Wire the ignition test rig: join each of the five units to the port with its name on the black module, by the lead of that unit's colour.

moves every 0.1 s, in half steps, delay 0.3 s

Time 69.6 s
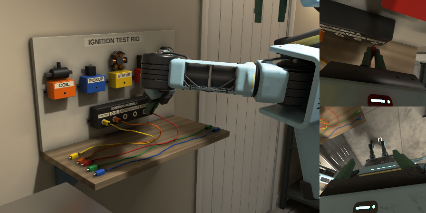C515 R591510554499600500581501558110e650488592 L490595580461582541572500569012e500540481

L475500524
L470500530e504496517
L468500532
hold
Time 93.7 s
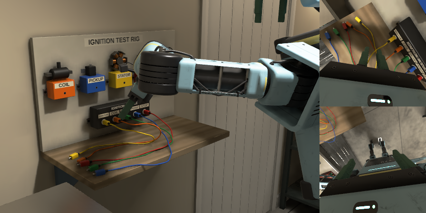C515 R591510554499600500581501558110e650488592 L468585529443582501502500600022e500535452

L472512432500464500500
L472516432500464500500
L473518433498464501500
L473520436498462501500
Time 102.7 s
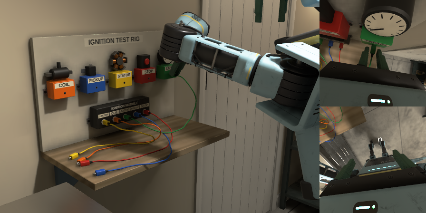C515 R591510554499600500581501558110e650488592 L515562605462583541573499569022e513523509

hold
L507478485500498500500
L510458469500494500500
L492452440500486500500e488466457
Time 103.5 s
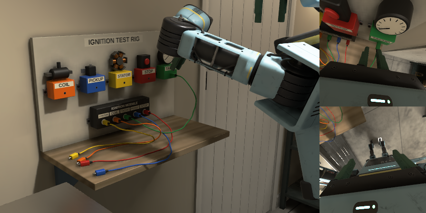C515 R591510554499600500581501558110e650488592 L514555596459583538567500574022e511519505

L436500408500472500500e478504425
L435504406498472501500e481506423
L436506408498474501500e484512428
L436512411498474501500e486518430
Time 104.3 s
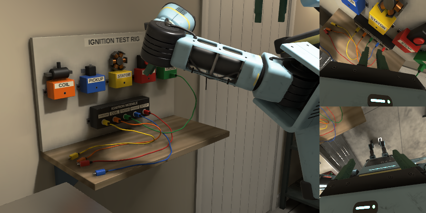C515 R591510554499600500581501558110e650488592 L488554557447582520534500594022e502521473

L435526413500474500500e501526438
L435532413500472500500
L437536415498472501500
L439542418498474501500
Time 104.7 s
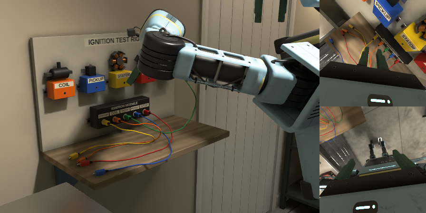C515 R591510554499600500581501558110e650488592 L474559538444582509516500599022e501526458

L440546420498474501500
L444552422500474500500
L446560425500474500500
L450568430498474501500
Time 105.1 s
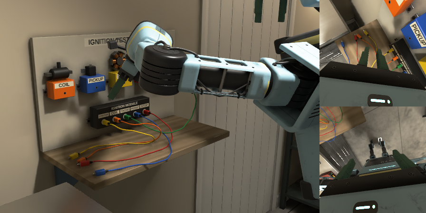C515 R591510554499600500581501558110e650488592 L460567520443582498496500600022e502533447

L455576439498474501500
L466586451499474503500
L476590461499476503500e498510501
L484578477500482500500
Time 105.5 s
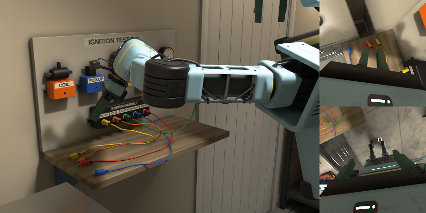C515 R591510554499600500581501558110e650488592 L449581505445582487477500597022e503539439

L493558490500488500500
L501534497500494500500
hold
hold
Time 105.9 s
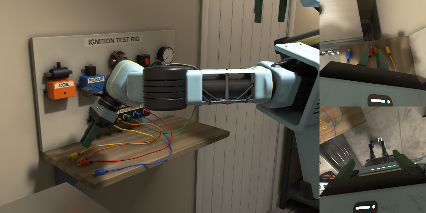C515 R591510554499600500581501558110e650488592 L444598498447582478462500592022e503541439

L500498500
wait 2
L520508508500500500490
L537518516
L531532513
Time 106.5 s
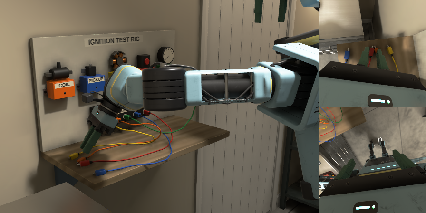C515 R591510554499600500581501558110e650488592 L444601498448582477460500592022e503542440

L515540507
L507538503
L501528502
L499516498
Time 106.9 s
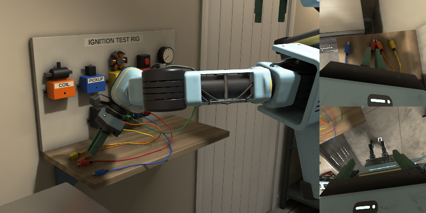C515 R591510554499600500581501558110e650488592 L449604500447582477460500592012e503543441

hold
L500502500
L500502500500500500488
L500500500
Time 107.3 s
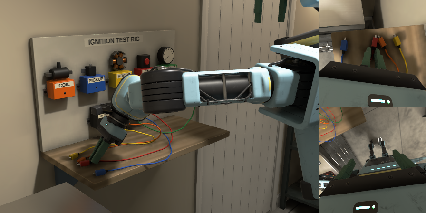C515 R591510554499600500581501558110e649488592 L450611500448582477460500592012e502544442

hold
hold
hold
L507496500
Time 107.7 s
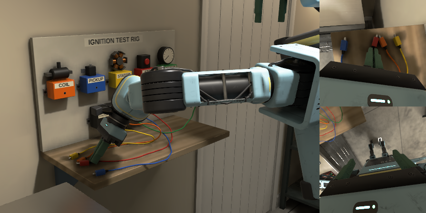C515 R591510554499600500581501558110e650488592 L450611500448582477460500592001e502544442

L514494500
L517498500
L513504498
L507504500
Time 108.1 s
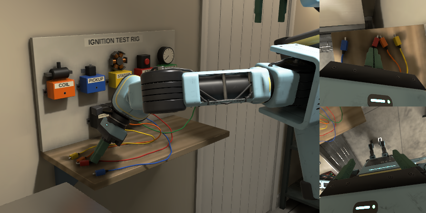C515 R591510554499600500581501558110e650488592 L450611500448582477460500592001e502544442

L503502501500498500511
hold
L500500500500500500500
hold
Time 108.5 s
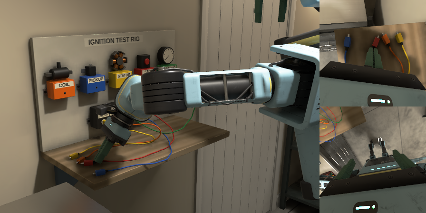C515 R591510554499600500581501558110e650488592 L453611500448582477460500592001e503545441

L499496498
L494476499
L487458495500500500510
L475460488
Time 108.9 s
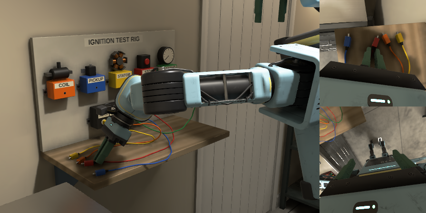C515 R591510554499600500581501558110e650488592 L453611500448582477460500591012e502545441

L466476482
L475490488
hold
L500500500
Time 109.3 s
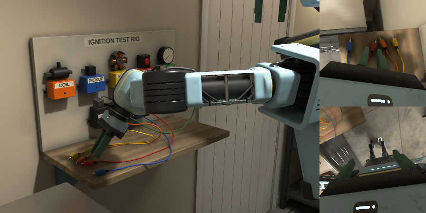C515 R591510554499600500581501558110e650488592 L450604499447582477460500592022e503544439

hold
L500502500500502500500
L499508503500510500500
L499514506500518500500
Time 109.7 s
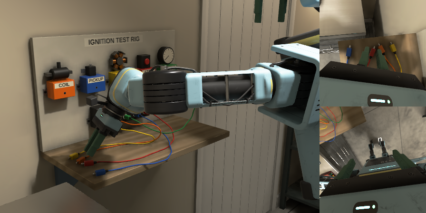C515 R591510554499600500581501558110e650488592 L447603497447582477460500591022e503544439

L499522506500522500500
L499526503500520500500
L500528500500512500500
L500524500
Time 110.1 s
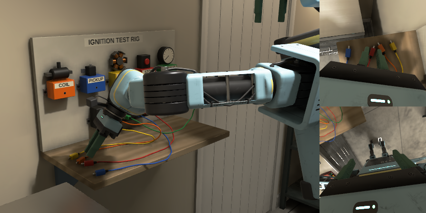C515 R591510554499600500581501558110e650488592 L447604498446582481466500594022e504544437

L498516501
L498508501
hold
hold
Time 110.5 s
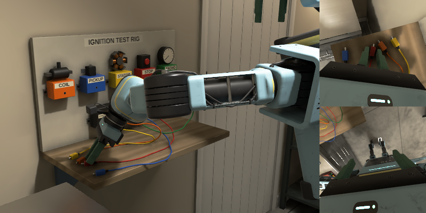C515 R591510554499600500581501558110e650488592 L447610498444582486475500597022e504545436

L500498500500500500478
hold
L500500500
hold
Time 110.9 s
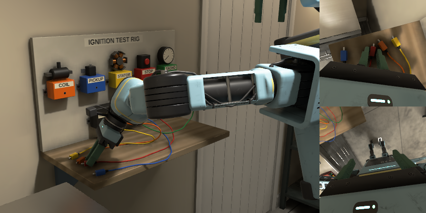C515 R591510554499600500581501558110e650488592 L447611498444582486475500597022e504545436

hold
hold
L503472501500502500500
L507442503500506500500
L517416515500516500500
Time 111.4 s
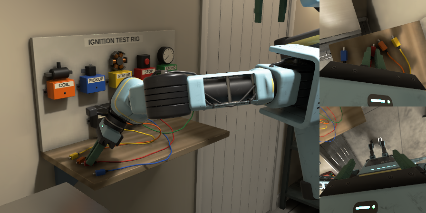C515 R591510554499600500581501558110e650488592 L447611498444582486475500597012e504545436

L528406530500524500500
L539408546502530499500
L549420556501530497500e496480505
L555428566499530498500e492478517
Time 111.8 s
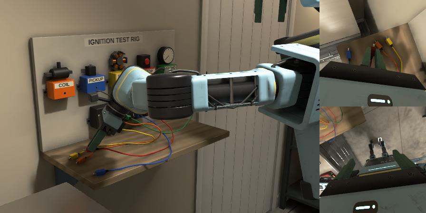C515 R591510554499600500581501558110e650488592 L449597500443582491483500599012e506544433

L558436574500530500500e487474531
L562446579500530500500
L564450582500530500500
L565456584502530499500
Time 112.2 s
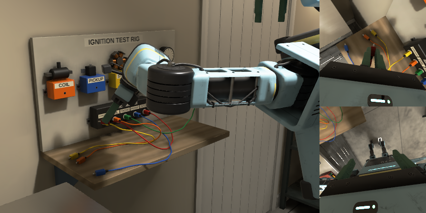C515 R591510554499600500581501558110e650488592 L460580513443582503505500600012e505541434

L565462587502530499500
L564466589502530499500e489466561
L565470591500530500500
L565474594500530500500
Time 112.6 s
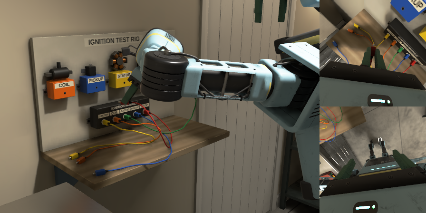C515 R591510554499600500581501558110e650488592 L474570530445582516527500596012e502535443

L563480595502530499500
L560482597502530499500e501472575
L555486598500528500500e504472577
L547492604500530500500e507482580
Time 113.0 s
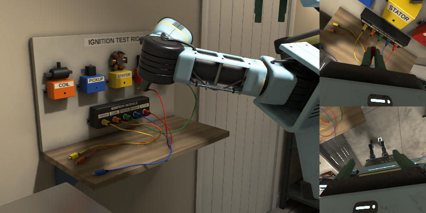C515 R591510554499600500581501558110e649488592 L488564549450582527548500588012e500529457

L536502602502528499500e508494575
L515508585502522499500e509498562
L499512562502516499500
L492512530
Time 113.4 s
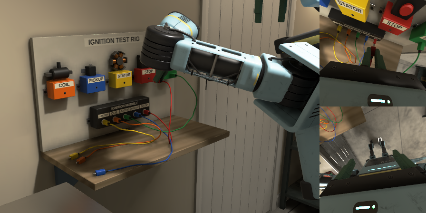C515 R591510554499600500581501558110e649488592 L500562571457582537566501575012e501524474

hold
hold
L502500499
hold
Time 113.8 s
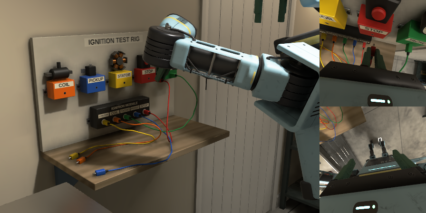C515 R591510554499600500581501558110e649488592 L500564582461582541573500569012e502524484

L491500501
L477500501
L472498505
L475500510
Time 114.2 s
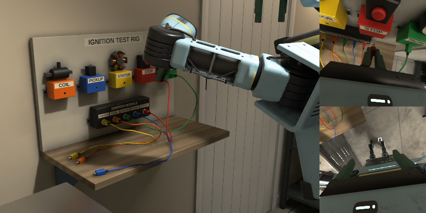C515 R591510554499600500581501558110e650488592 L500564582461582541573500569012e502524484

L482500512
L488500511
L489498512
L486500515
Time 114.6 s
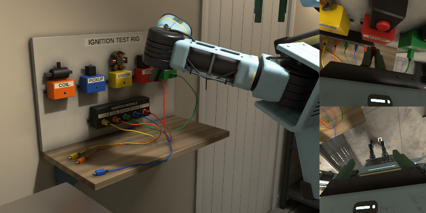C515 R591510554499600500581501558110e649488592 L495564583461582541572500569012e502525484

L480502516
L474502523
L469502526
L467502530
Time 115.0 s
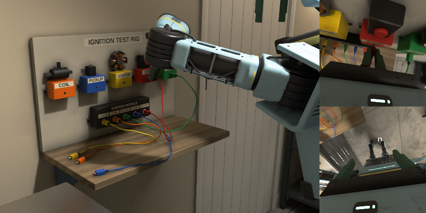C515 R591510554499600500581501558110e650488592 L493563585462583541573500569012e503525486

L466502531
hold
L475502520
L491508511500500500500
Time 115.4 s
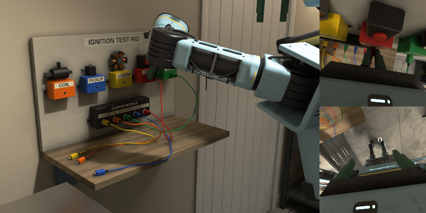C515 R592509552499600500581501558110e649488592 L493563586463584539573500568012e504525489

hold
L490510514500500500500
hold
hold
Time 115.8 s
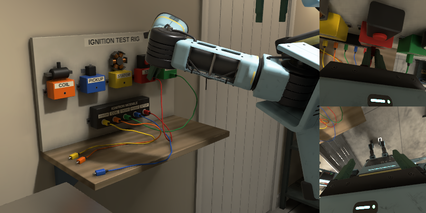C515 R591510553499600500581501558110e650488592 L493563586464585538573501568012e503525489

L490508514505498504500
L491508511510498508500
hold
hold
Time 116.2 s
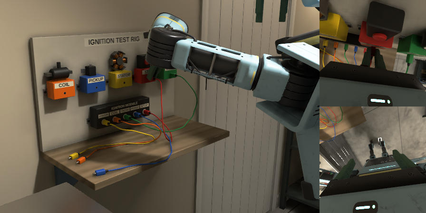C515 R591510553499600500581501558110e649488592 L493563586464585538573501568012e503525489

L491506511503500501500
hold
L491506511503500501510
hold
hold
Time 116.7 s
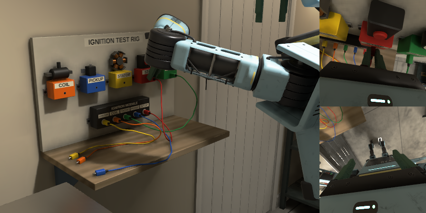C515 R591510553499600500581501558110e650488592 L493563586461583541572500569012e503526488

hold
hold
hold
L504484492500496500500
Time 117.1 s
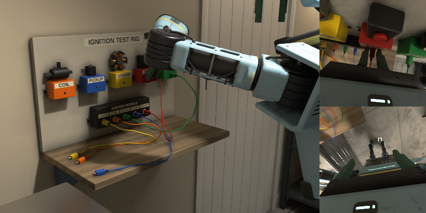C515 R591510554499600500581501558110e649488592 L492563587461582542573500569022e503526488

L509464474500490500500
L495454447499478498500
L475462425498468497500e497480456
L458476417498464497500e496484452
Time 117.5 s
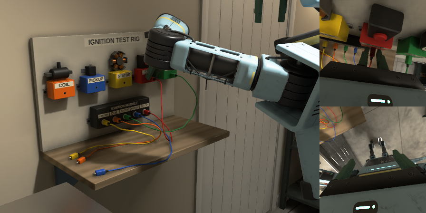C515 R590510554499600500581501558110e649488592 L492561586460582541571499570022e503526487

L447490415495462496500
L442500419495462496500
L441504422497462495500
L441508422498462497500
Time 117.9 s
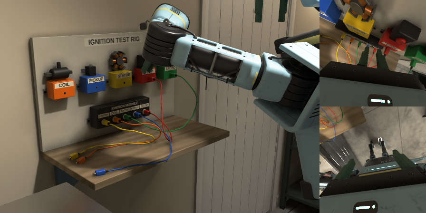C515 R591510554499600500581501558110e650488592 L486554570454583530553499585022e502522479

L439512423498460497500e497508463
L439518425499462496500e497508468
L440522427499462496504e497512468
L440528427499462496500e497518471
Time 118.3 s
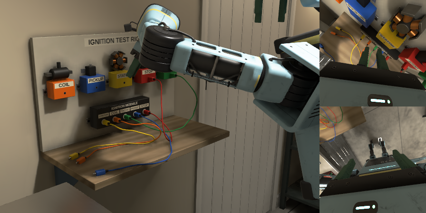C515 R591510554499600500581501558110e650488592 L473555553450585515527499596022e501524470

L441530432498462497500e499514477
L442534433499462496500
L442540433499462496500
L445548438499462496500
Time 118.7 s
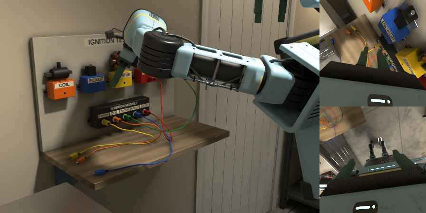C515 R591510554499600500581501558110e649488592 L460560538451587501499499600026e500526463

L446550443501462497500
L449556448501464497500
L453564450501464497500
L459572458502462496500e496518512
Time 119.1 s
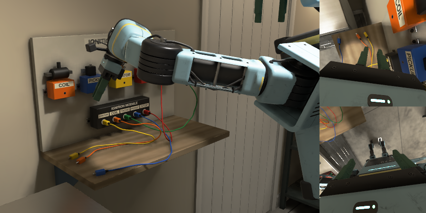C515 R591510554499600500581501558110e650488592 L448569524456589487471499596026e500530460

L462578466502462496500e498516521
L469582476501462497500
L477582484502464499500
L487574492502472499500
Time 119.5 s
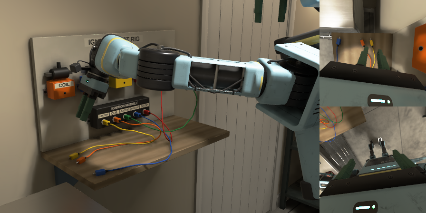C515 R591510554499600500581501558110e650488592 L438584514464590477446499584026e499535461

L492558498502480499500
L497532502
L500510500
hold
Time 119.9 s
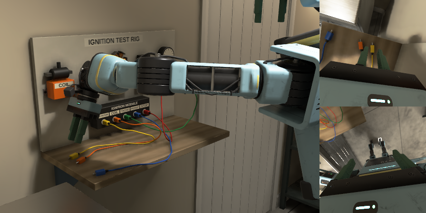C515 R590510554499600500581501558110e650488592 L433600511472591470427500569026e498540468

hold
hold
hold
hold
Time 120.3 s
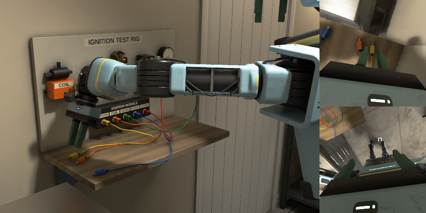C515 R591510554499600500581501558110e650488592 L433603511473591470426500567026e498542470

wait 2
L498520497
L497538495
L498540497
L499530498500498500500
L500518500
